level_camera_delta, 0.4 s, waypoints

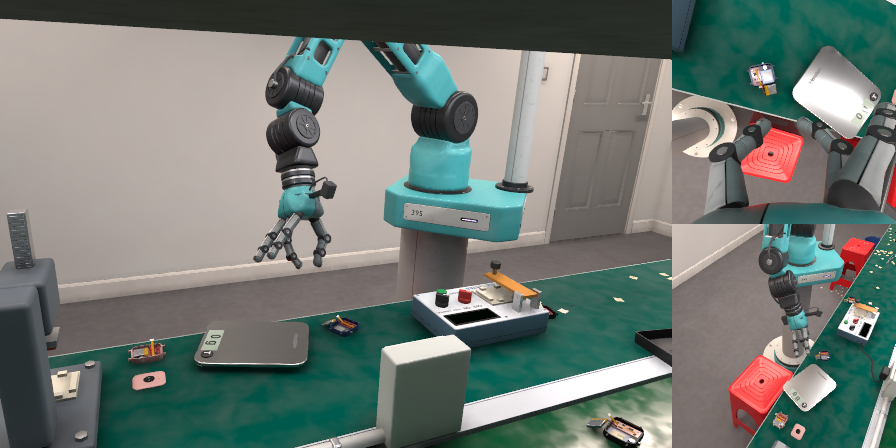R -38 310 791, 15 89 -42, -75 -18 -64, 27, tips 0 -21 121, 19 86 108, 0 20 123, -19 86 108. Camera 416, 1 30 96, 100 -3 0

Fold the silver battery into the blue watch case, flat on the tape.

R524570479515472500501t500500500i500501500m500500500r500501500
